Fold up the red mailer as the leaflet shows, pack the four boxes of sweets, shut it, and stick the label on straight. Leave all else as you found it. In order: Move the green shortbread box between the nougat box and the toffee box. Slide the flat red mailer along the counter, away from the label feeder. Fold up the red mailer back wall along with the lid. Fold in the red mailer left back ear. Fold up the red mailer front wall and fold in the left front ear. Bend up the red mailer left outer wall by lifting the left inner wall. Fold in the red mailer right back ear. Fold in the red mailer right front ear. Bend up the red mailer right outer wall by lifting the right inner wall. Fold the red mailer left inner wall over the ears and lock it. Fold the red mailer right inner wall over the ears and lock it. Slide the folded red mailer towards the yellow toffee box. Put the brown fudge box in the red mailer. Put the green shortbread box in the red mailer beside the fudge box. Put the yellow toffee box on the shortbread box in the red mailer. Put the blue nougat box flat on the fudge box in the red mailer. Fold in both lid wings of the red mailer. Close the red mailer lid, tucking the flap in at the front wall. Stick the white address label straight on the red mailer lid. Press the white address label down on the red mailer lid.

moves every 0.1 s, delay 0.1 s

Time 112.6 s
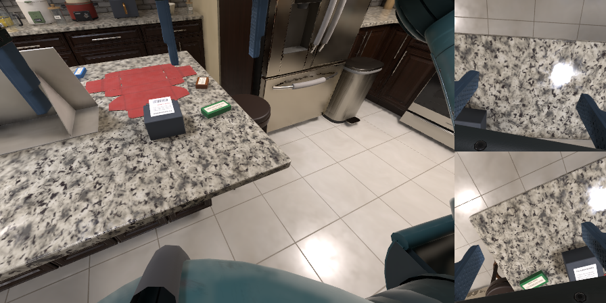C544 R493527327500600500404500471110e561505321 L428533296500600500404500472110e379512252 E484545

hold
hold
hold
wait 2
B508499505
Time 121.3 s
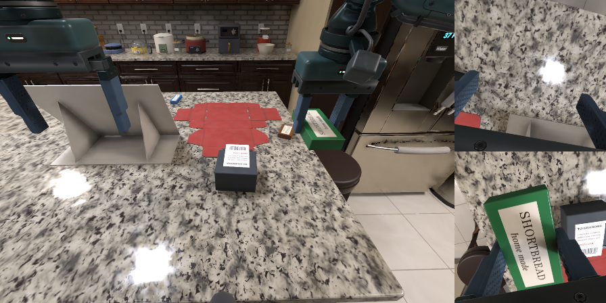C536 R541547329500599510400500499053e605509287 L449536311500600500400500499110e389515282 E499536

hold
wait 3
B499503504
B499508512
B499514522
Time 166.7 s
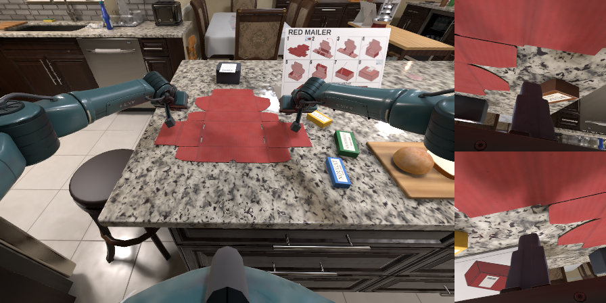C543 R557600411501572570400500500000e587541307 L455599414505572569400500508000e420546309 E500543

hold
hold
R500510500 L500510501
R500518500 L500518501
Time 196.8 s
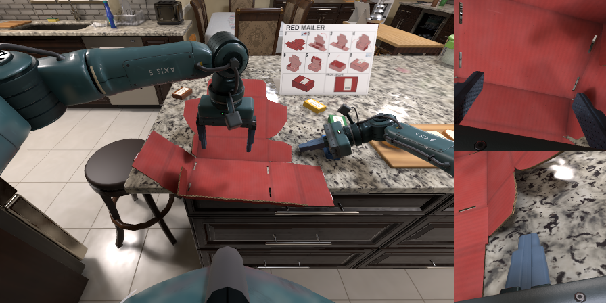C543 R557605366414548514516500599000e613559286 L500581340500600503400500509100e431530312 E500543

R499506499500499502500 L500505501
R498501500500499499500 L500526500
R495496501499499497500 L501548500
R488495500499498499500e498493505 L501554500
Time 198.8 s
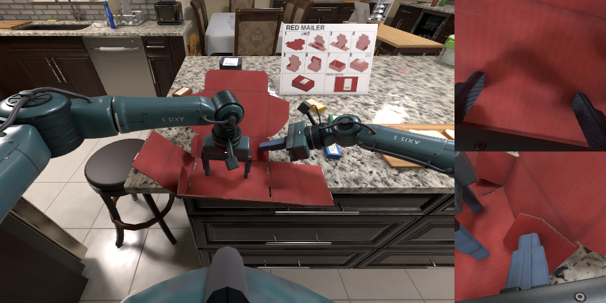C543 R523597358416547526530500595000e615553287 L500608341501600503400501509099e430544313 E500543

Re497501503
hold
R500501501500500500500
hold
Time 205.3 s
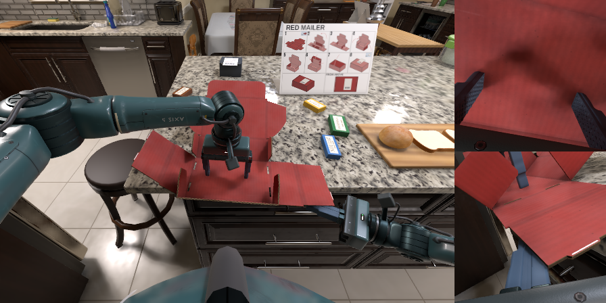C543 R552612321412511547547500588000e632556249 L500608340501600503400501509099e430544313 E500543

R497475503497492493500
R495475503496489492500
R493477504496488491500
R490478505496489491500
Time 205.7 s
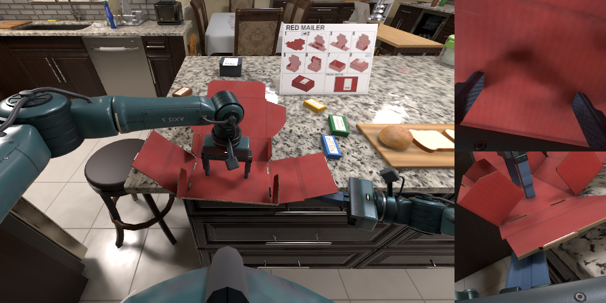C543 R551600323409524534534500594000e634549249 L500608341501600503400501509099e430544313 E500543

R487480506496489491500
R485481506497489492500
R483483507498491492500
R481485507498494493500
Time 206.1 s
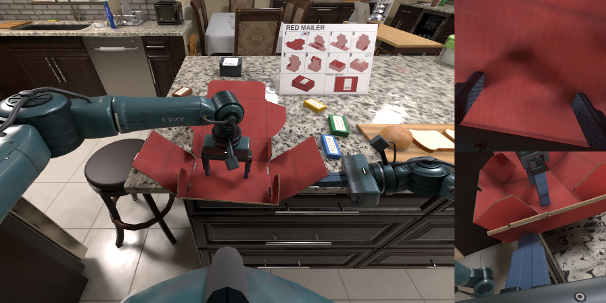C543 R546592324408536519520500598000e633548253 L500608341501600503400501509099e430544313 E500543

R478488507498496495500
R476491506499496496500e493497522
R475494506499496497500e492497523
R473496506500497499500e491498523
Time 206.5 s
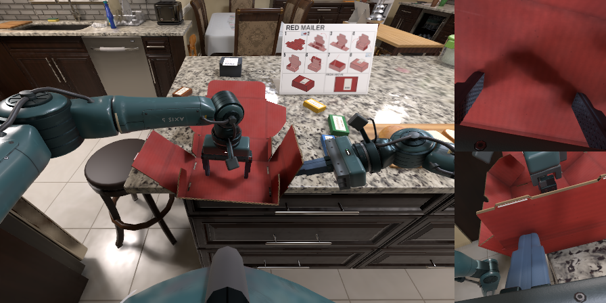C543 R535586327411545510511500599000e629546265 L500608341501600503400501509099e430544313 E500543

R479499504500498500500e493501516
R491500502e497502506
Re499499502
hold
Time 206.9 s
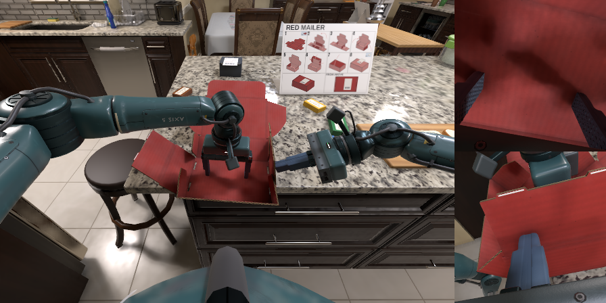C543 R528585327411546508508500600000e628547269 L500608340501600503400501509099e430544312 E500543

hold
R503502503
R517503507500502501500
R531505511500503502500
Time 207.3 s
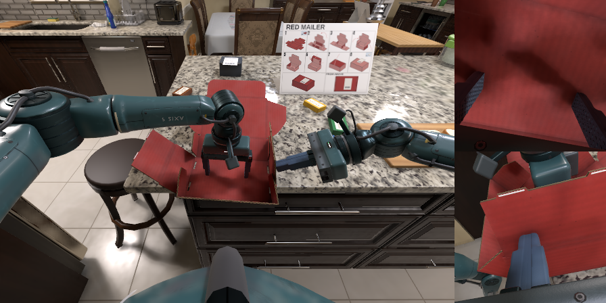C543 R528584327411545508508500600000e628546269 L500607341501600503400501509099e430543313 E500543

R537507515500502503500
R535510519500501504500
R531512524500500505500
R527513528500500505500
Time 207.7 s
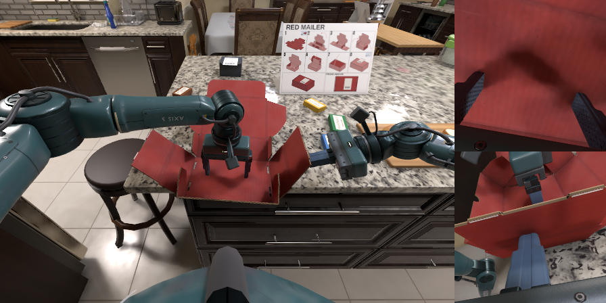C543 R545588334409541511512500599000e629548265 L500607341501600503400501509099e430543313 E500543

R525512532500500505500
R522509535500500504514
R516502544500500502509
R511497551499501501519
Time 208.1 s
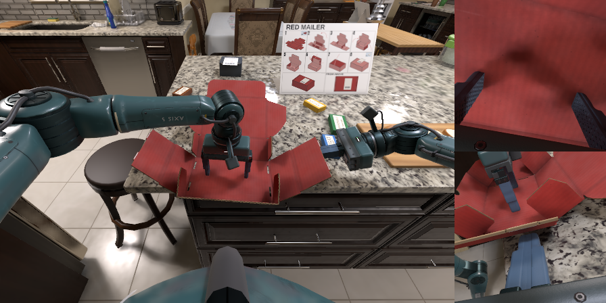C543 R554591346407535510511500599000e626552271 L500607340501600503400501509099e430543313 E500543

R504495549491505503500e473501538
R499496541481510505523
R495497533473513507500
R492499529467515509520
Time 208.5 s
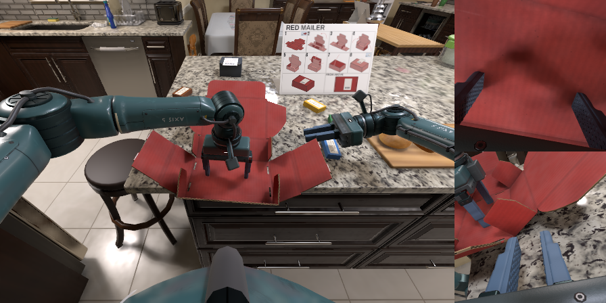C543 R556590366406532512518515597028e615554286 L500608340501600503400501509099e431544313 E500543

R491500528465515510500
R491500527465514511518
R489500525468513511500
R485502523472511510500
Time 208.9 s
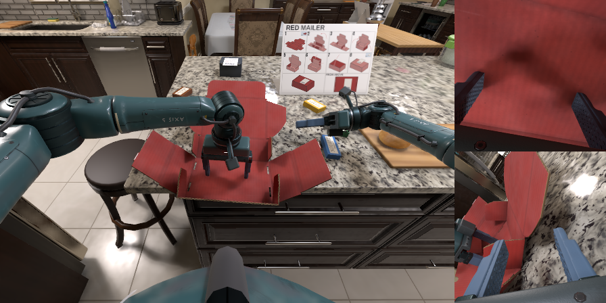C543 R553589377405525518530563571056e605556295 L500608340501600503400501509099e431544313 E500543

R475506518483507506500
R466509513
R463509511
R466507508501499499490
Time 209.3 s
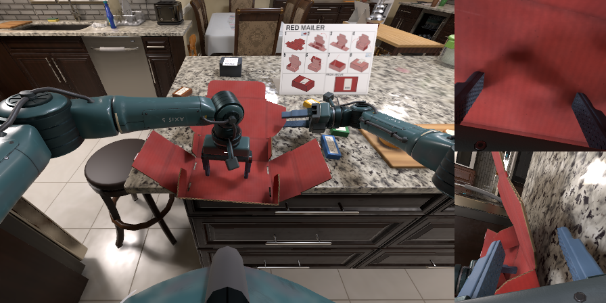C543 R542590384405522522530582548060e597558301 L500608340501600503400501509099e430544313 E500543

R478498499508495499500
R490487490515491499483
R498482485518488499500e509490498
R499481483519487498485
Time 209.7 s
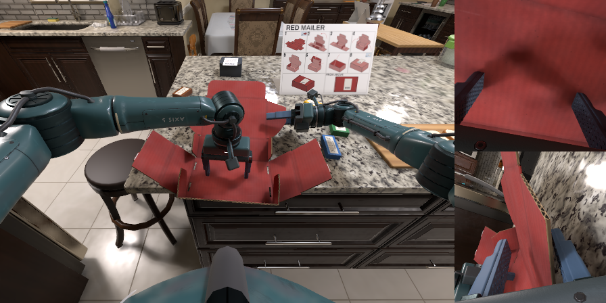C543 R531588384404520517527575560041e594558302 L500608340501600503400501509099e431544313 E500543

R498482480520486497500
R498484478521486496487
R498487478520488494500
R499490478520490492491
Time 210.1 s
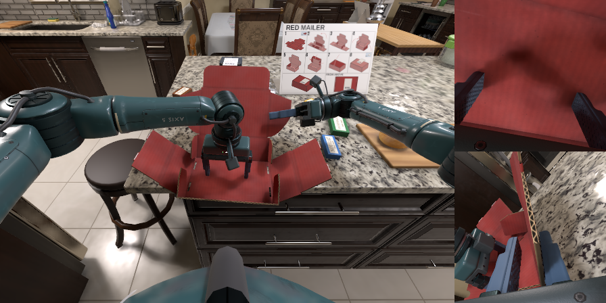C543 R531580374402522504515552584018e599553300 L500608341501600503400501509099e430544313 E500543

R499492478520493492500
R498494477520495493491
R498495476520498495500
R498497478518499497500
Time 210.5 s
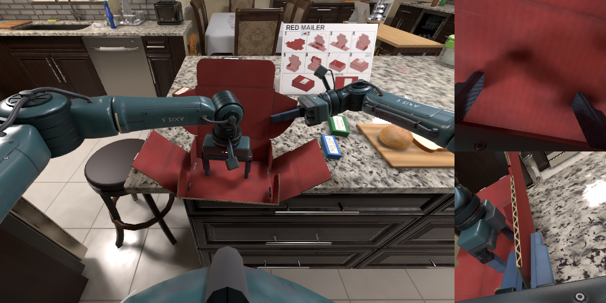C543 R530575363405532501509522597003e609549293 L500608341501600503400501509099e430544313 E500543

R499499487511499498500
hold
R500502502
R500503502 L499516499
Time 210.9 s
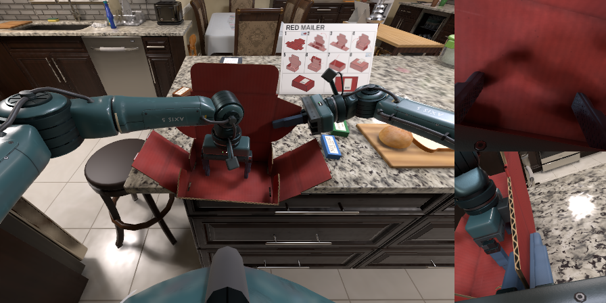C543 R529574357406533507508504600002e616549287 L500608340501600503400501509099e430544313 E500543

R500505502
R500507502
hold
hold
L499493500
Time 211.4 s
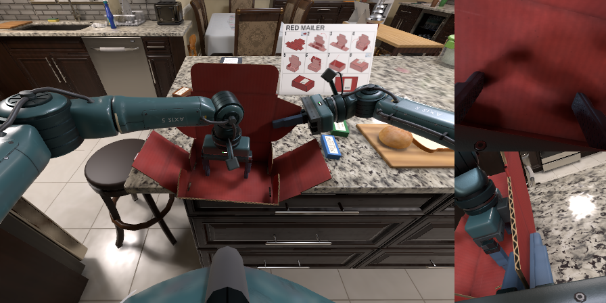C543 R529574357406533507508504600002e615549287 L500608341501600504400501509099e430544313 E500543

L499470500
L498451500
L493450497500498499500
L480462494502489494500
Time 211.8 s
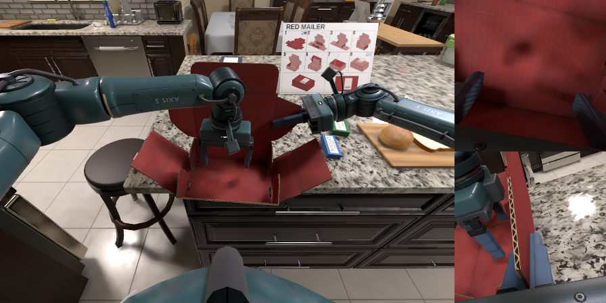C543 R529574357406533507508503600002e615549287 L499593340500600504400500508100e429537312 E500543

L467474492504480488500e446488483
L457481488504476484500
L453485486502475483500
L451488485501475482500
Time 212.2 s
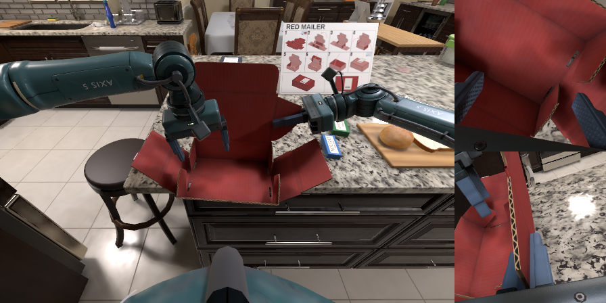C543 R529574357406533507508504600002e615549287 L484582335517598511404519479100e409532305 E500543

L452491485499475481500
L457496484497473478500
L462500484496470475500
L465505483493469472500
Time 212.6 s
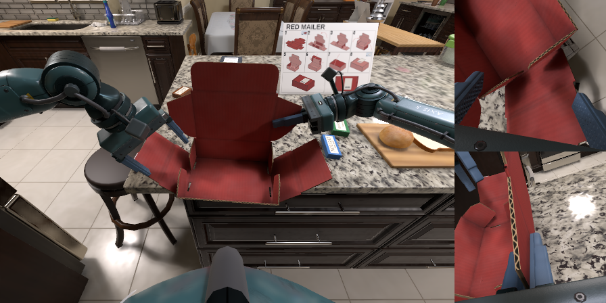C543 R529574357406533507508504600002e615548287 L462578327543587523437548439100e376539274 E500543

L466508482490470470500
L466508481488472469500
L467509481487475469500
L468516486488481475500
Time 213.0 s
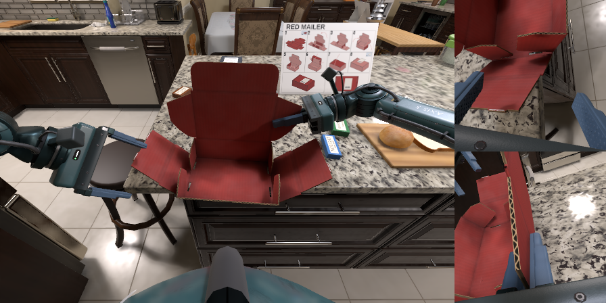C543 R529574357406533507508504600002e615548287 L449581319565569533487553416100e366541248 E500543

L472524492491487482500
L486529498495494490500
L502530503
L519526506
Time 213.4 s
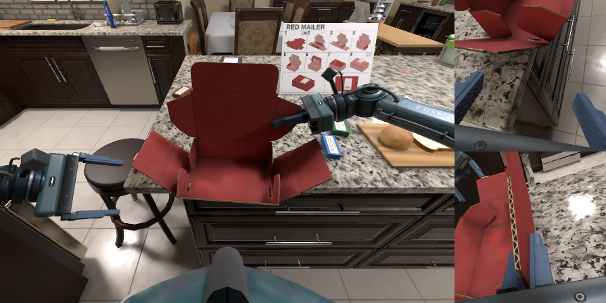C543 R529574357406533507508504600002e615549287 L441591317574556537513543411100e365539233 E500543

L529519507500500501500
L531505507
L529494507
L527488507
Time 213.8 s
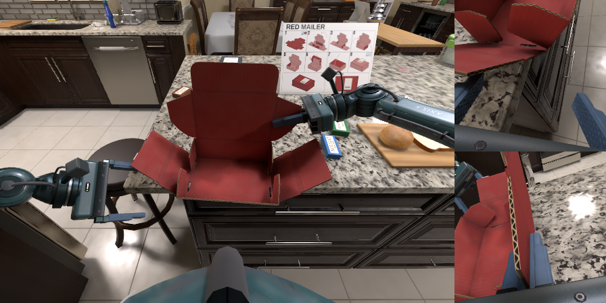C543 R529574357406533507508504600002e615548287 L453596319573557537512543411100e366543243 E500543

L527489506500500500504e504501524
L528491506499500500500
L529493506
L528496505499500501500
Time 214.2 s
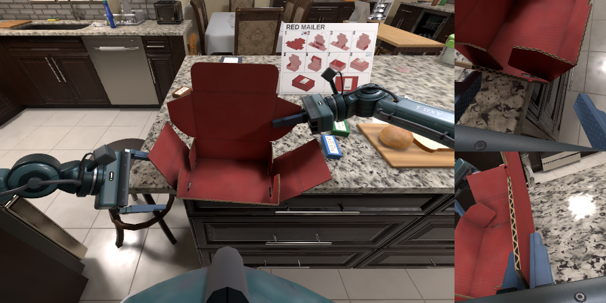C543 R529574357406533507508504600002e615549287 L466592322573557537512542410104e369545257 E500543

L525496506500500504490
L520496507501502509500
L516497507501504514479
L513498507503503515500
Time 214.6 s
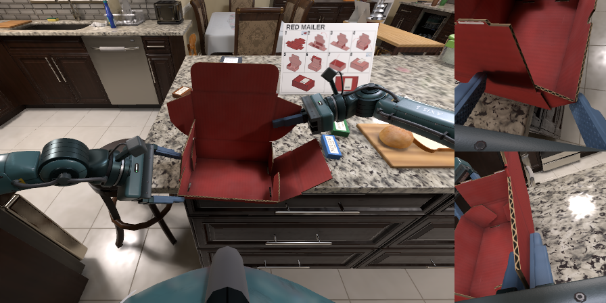C543 R529574357406533507508503600002e615549287 L474590324568564536506544410089e372545266 E500543

L511500507506501514481
L510501506506500514500
L511501506506499515486
L512504505504496516500
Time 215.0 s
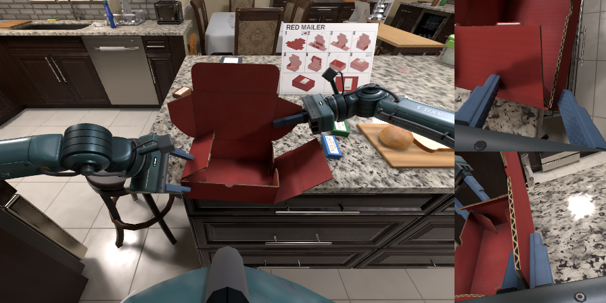C543 R530574357406533507509503600002e616549287 L478590327552575541495550414063e378544278 E500543

L512506504501494518495
L511510503495492520500e542487544
L512513502490491521500
L510515501484491521500
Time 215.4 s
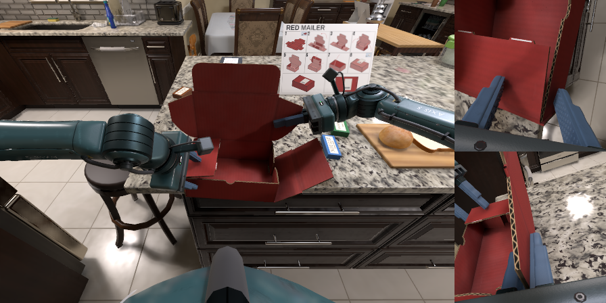C543 R530575358406534508509503600002e616549287 L482592328520589542490544411056e397538298 E500543

L505516498480493518514
L500512495481499511500
L496505493486506506525
L490502496490519507500
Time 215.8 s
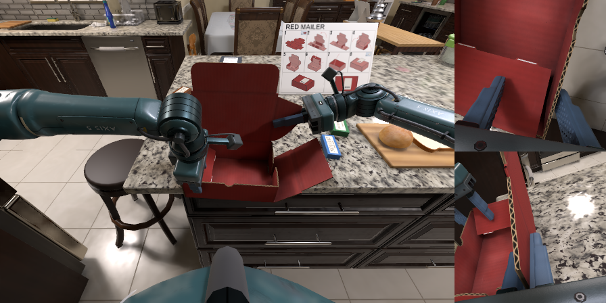C543 R530574357406534507508503600002e615548287 L483595326501598520486520403055e408536305 E500543

L486502500492532510529
L483502506495541511500
L484502511497545510517
L487501516499545508500
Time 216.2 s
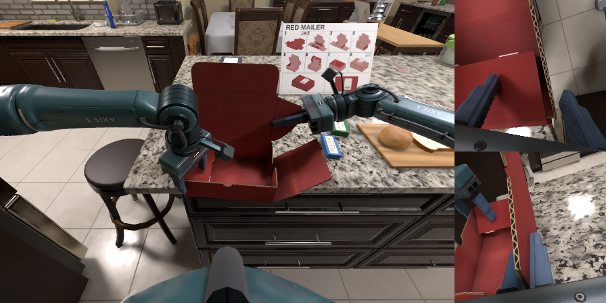C543 R530574357406533507509503600002e615549287 L478595327496599514439509421073e407535305 E500543

L492501519499543507486
L497501518499539506500
L501501517499536505480
L504501516499534503500
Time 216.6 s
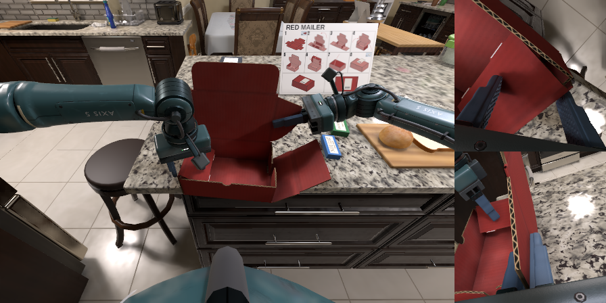C543 R529574357406533507509503600002e615549287 L476595335497599516402501479054e407534304 E500543

L505503516500531501492
L503512519511519500500
L501520523523506499493
L500522523525501498500
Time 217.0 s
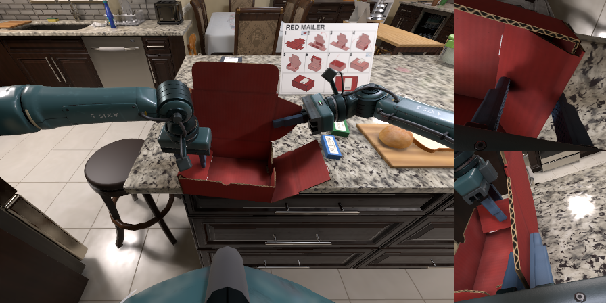C543 R529574357406533507508503600002e615549287 L477598342502596527400500508042e406536304 E500543

L500518521521500498500e497510499
L499511512512500499500
L499504504
hold
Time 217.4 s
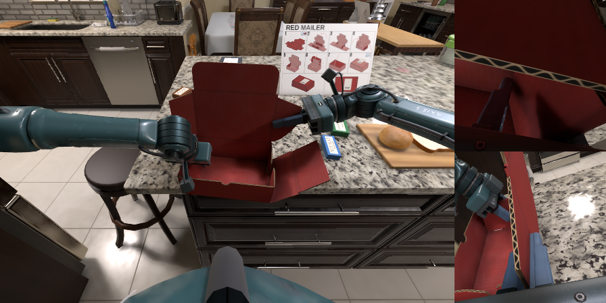C543 R529575357406533507508503600002e615549287 L477605349504587549400500509039e405540303 E500543

hold
L498500501500500500492
L497500501500500500485
L496499501
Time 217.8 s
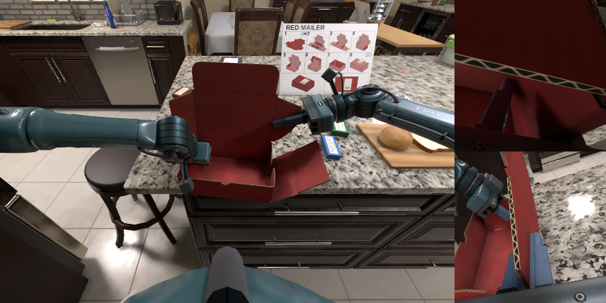C543 R529575357406533507508503600002e615549287 L477605349505587549400500509032e404540303 E500543

L495499501500499501490
L495499501500499501490
L495499501
hold
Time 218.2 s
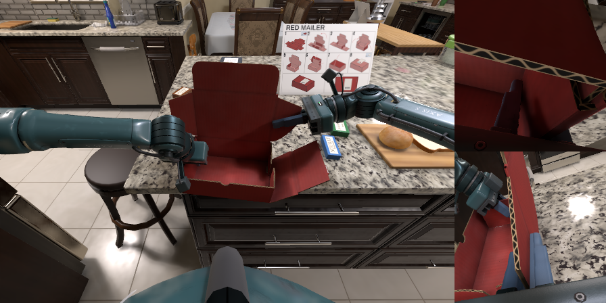C543 R529575357406533507508503600002e615549287 L476604349506587550400502509018e402540302 E500543

hold
L498500501500499502491
L498500501500499502491
L500500501500499501493
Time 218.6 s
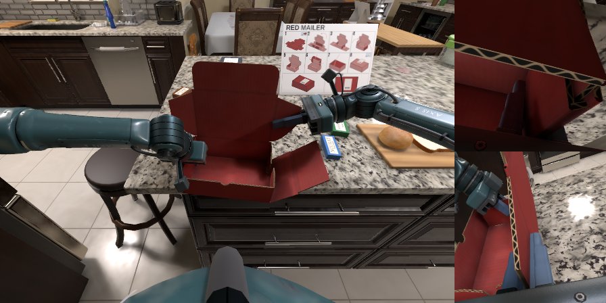C543 R529575357406533507509503600002e615549287 L475604349506587550400501509010e402540302 E500543

L500500502500499501495
L501500502500499501495
L501500502500499501495
hold
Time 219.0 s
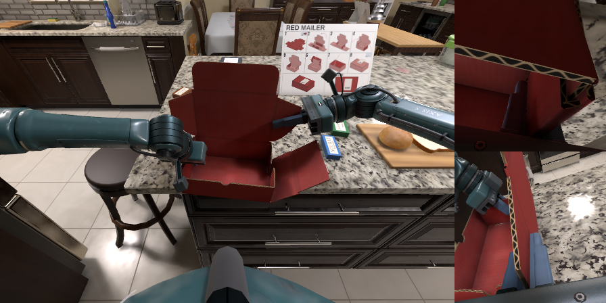C543 R529575357406533507509503600002e615549287 L475604349506587550401501510009e402540301 E500543

hold
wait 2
R500508499499499499524 L501500501500498501509
hold
R500504500499500499500 L501500501
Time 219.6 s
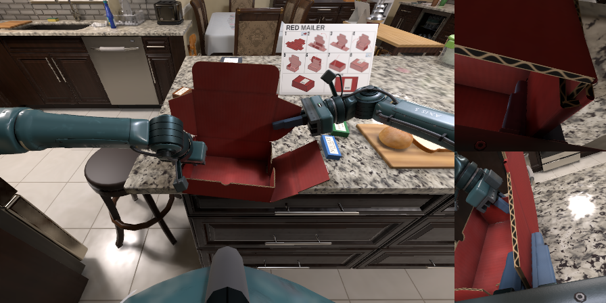C543 R529576357406533506508503600010e615549286 L475604349505587550400501510009e402540301 E500543

R500500500
hold
hold
L500502502
L500504505499501500500
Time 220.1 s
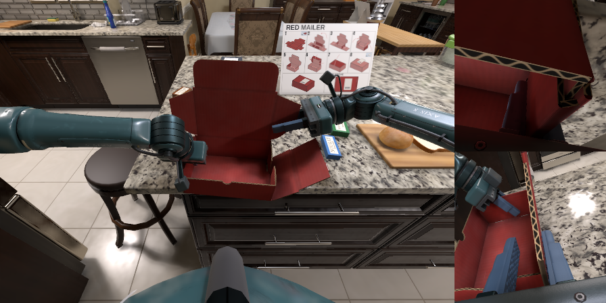C543 R529577357406534506508504600026e615549286 L475604349505587550400500509009e402540301 E500543

L499506507499502500500
L499507507500502501500
L499509506500501501515
L499511504
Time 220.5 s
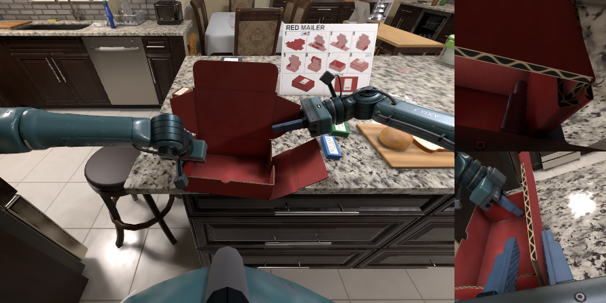C543 R529577357406534506508504600026e615549287 L475605351507587549401501512009e402540302 E500543

L499513502500499501505
L499515502
R500500505500501500500 L499516502500500500500
R501499512501502500500
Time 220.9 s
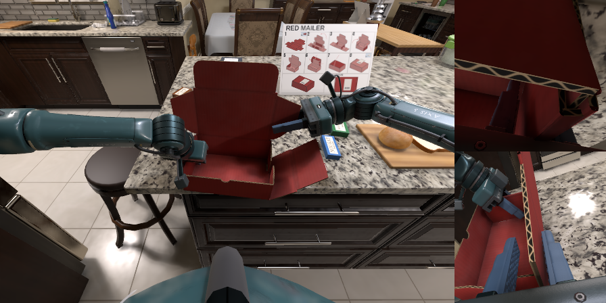C543 R529577357406534507508504600026e615549287 L475606352506587549401500512024e403541302 E500543

R501497517502502500500
R501497518502502500500
R511494511502502500504 L498511503
R529489498 L498505503
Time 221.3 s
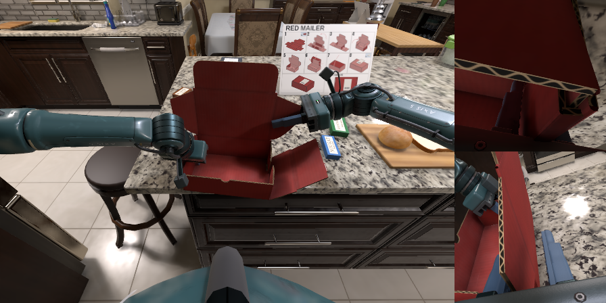C543 R530575363406534510511501599027e614549289 L475606352507588548401501513015e403541302 E500543

R541485488500501500503e521489478 L499499503
R543485483501500499500 L500494503
R541489477508497497486 L500493502
R539496467520492494500 L500495501
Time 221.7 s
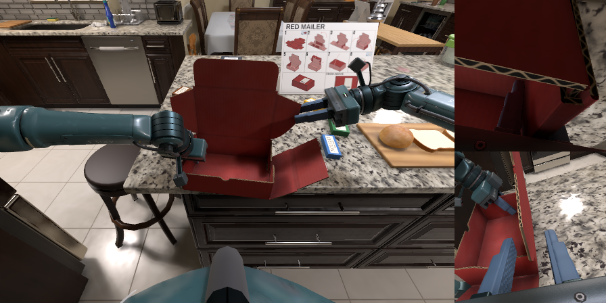C543 R545569358407534512513499599033e621545280 L475604352506587548401500512015e402540302 E500543

R535505461528489492477 L500498500
R530514460531487491500
R522524461533485490486 L500500500500500500485
R515535464535484489500
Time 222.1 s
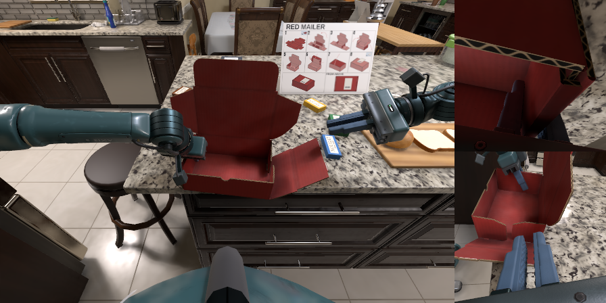C543 R561570343409540513496462592008e630545262 L475603352506587549401500512015e402539302 E500543

R508532473528487491500
R503516487513494496500
R501504497503498499500
hold
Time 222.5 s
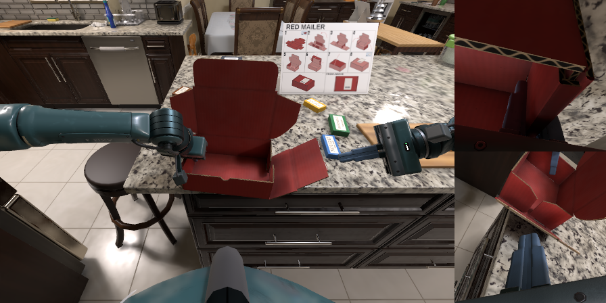C543 R565582331412545514476432569000e633545251 L475603352507587549401500513009e402539302 E500543

hold
hold
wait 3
R499499499 L499500499
hold
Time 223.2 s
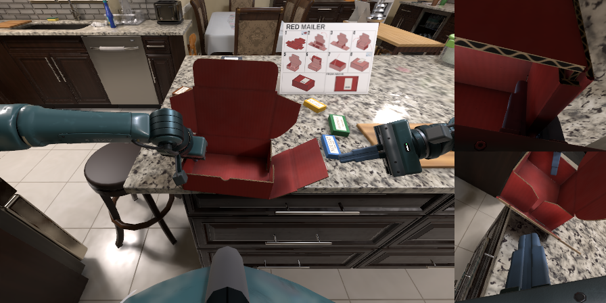C543 R565582331412545514476432569000e633545251 L475603352507587549401501513009e402539301 E500543

hold
hold
R497516504505498499500
R492531508510496498500
R482531508512494498500
